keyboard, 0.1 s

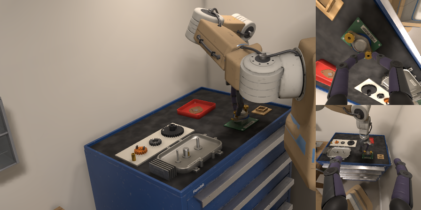R 437 310 1078, -64 50 59, 68 0 74, 126, tips 0 -74 146, 0 74 147. L 230 569 1228, 0 100 0, 9 0 -100, 15, tips 0 16 145, 0 -16 146. Base. Camera 634, -4 39 92, 100 10 0

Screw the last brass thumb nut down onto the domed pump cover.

L> a1 w1 e6 x15 thumb 0 -2 -1
